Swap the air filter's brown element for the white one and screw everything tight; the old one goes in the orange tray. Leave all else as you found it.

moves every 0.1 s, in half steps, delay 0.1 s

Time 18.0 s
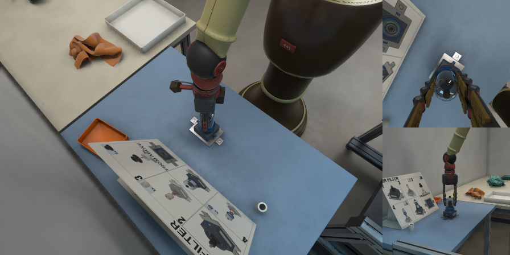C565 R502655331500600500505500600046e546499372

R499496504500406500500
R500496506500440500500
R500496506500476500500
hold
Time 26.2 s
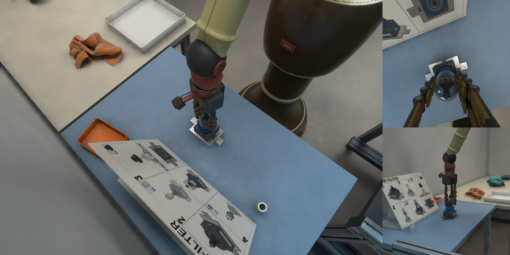C565 R502654331500600500450500587046e547499372

hold
R499496502498512501500
R499496502498550501500
R501496504500590500500
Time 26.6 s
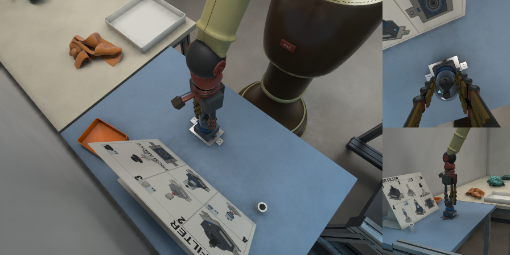C565 R502654331500600500453500588047e546499372

R501498504500610500500
R501498502500614500500
R501498504500614500500
R501498504502612499500
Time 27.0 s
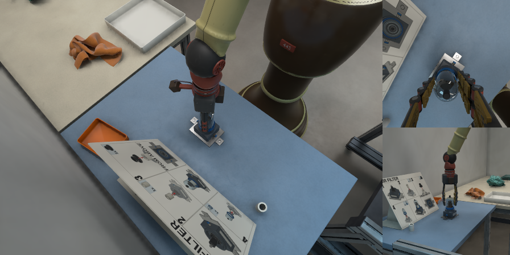C565 R501654331500600500524500597055e546499373

R501496502502612499500
R501496502500614500500
R501496502500614500500
R501498504500612500500
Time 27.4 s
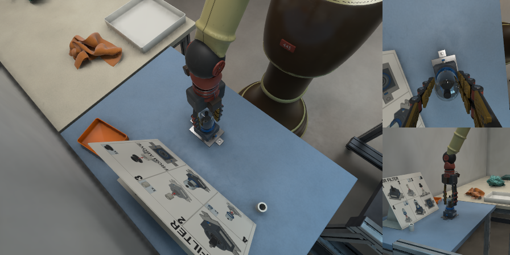C565 R501654331500600500587500548055e546499372

R501496502500612500500
R501496504500614500500
R501496502500614500500
R501498504500612500500
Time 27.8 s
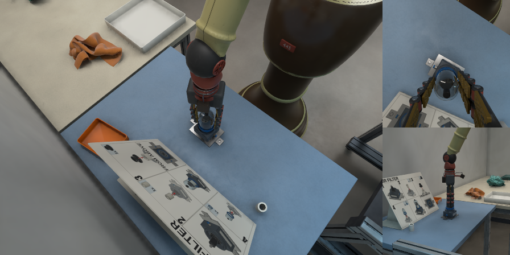C565 R502654331500600500595500469055e547499373

R501498502500612500500
R501496502500614500500
R501496502500614500500
R499496502500612500500
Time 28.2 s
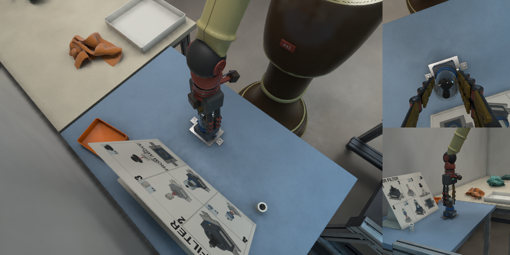C565 R502654331500600500541500409055e547499372

R499496504500612500500
R501496504500614500500
R501498504500614500500
R501498502500612500500
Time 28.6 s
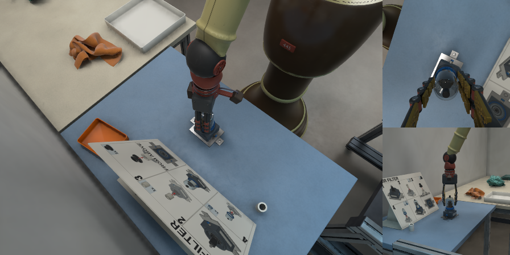C565 R501654331500600500461500408055e547499372

R501496502500612500500
R501496502500614500500
R501496502500614500500
R501498502500612500460
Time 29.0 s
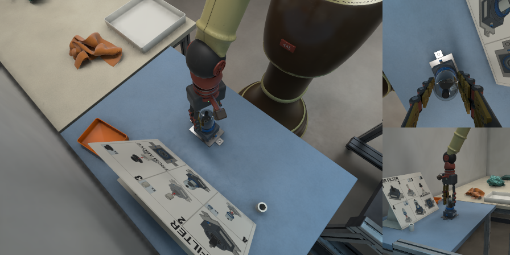C565 R501654331500600500406500466055e547499372

R501496502500612500460
R501496504500606500460
R501496504501566502500
R501498504501516502460
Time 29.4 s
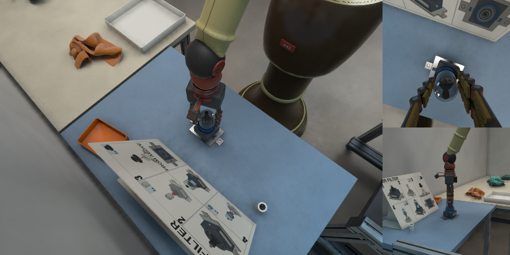C565 R501654331500600500411500545052e547499373

R499498502498456501460
R499498502498412501490
R499498502500390500490
R499498502500384500490
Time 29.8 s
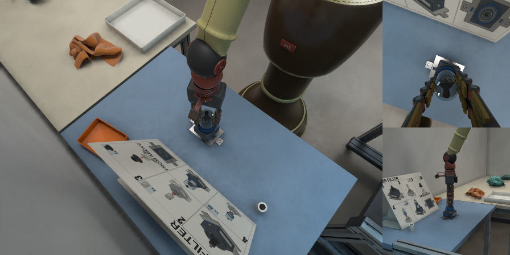C565 R502654331500600500403500525046e547499373

R499498502500384500500
R499498502498386501500
R499498502498386501500
R498498501500386500500
